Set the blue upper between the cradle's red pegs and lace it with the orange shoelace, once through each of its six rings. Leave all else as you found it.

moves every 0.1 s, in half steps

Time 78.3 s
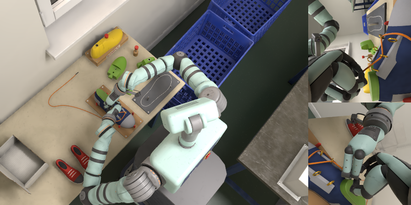C569 R492883390480596522433503426007t515525590i515553591m506536559e577851436 L495884389463559572421521442000t515466590i516458592m506463553e478879277

Lt501486491
Rm499500501 Li503514489
R502494499
R500490500m500500501 Lt502485491
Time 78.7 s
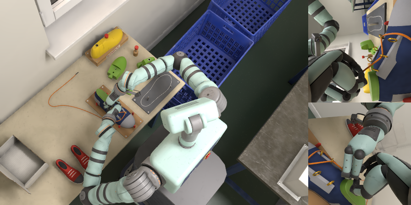C569 R493883390480596522433503426008t515525590i515554591m505537562e577851436 L495884389463559572421521442000t515466590i516458592m506463553e478879277

R500484504 L506498499496502500500t502485490
R500478509498502501500 L512500496492508502500
R507478519496504502500 L516502492486514503500i504515488
R517484532495506503500 L521502489479520504500t502484490
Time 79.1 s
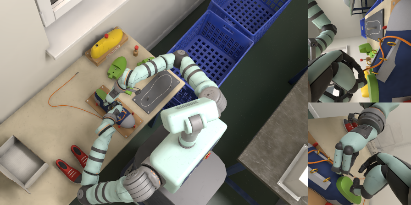C569 R493879392480596521432502427008t515525590i515554591m506537562e578849437 L497885389467563570418516446000t515466590i516458592m506463553e474876278

R523490544494506505500 L526504489475524504500
R528492549494506505500 L528508488473526505500i504515488
R534492548493508504500 L528512488473526505500
R537492544493508504500 L528516490473524505500
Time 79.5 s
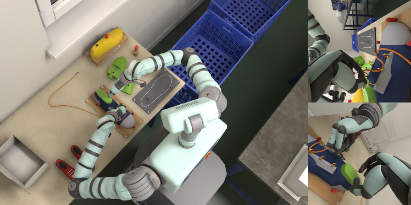C569 R498877403478596517428495431008t515525590i515554591m506537562e589848441 L503888386477575562408504460000t515466591i516458592m506463553e465866285

R535492536495506503500 L524518490478520505500
R532494531496504502500 L515516494486514503500
R525496521496504502500 L508514498491510500500
R513494511 L503510501
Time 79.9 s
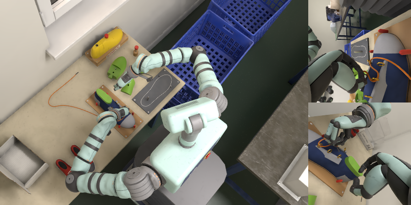C569 R505876410476596514426491434008t515525590i515554591m506537562e599848443 L507892385482582554404498471000t515466591i516458592m506463553e463862290

R505496506 L500504500
L499500498
R501498497
hold
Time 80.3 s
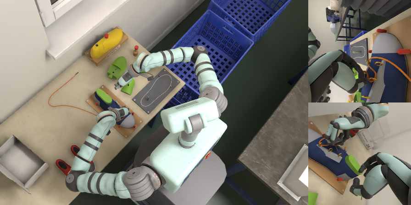C569 R505876411476596514425491434008t515525590i515554591m506537562e600847443 L507893385482582554404498472000t515466591i516458592m506463553e463863291

hold
R504494503 L501498502504496500500
R506492508502498499500 L499498507509494500500
R505492506 L498498510512496501500
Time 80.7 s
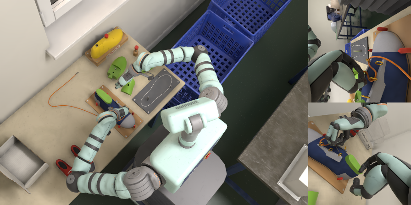C569 R506876412476596514426492433008t515525590i515554591m506537562e601847444 L506893386481580556405499470000t515466591i516458592m506463553e464864290

R504494503 L498498513510496502500
R503496501 L498498513511494503500
L497498511514492506500
R502498499 L497498508519490510500
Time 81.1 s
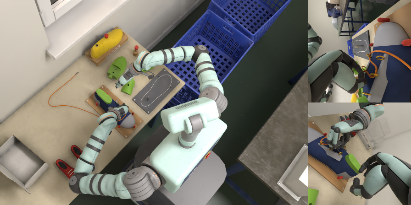C569 R506876413476596515426492433008t515525590i515554591m506537562e601846444 L505894389476575562406499465000t515466591i516458592m506463553e467868289

L497498508524490515500e534542482
L498496510524488517500
L497496508522488516500
L498496505516490514500
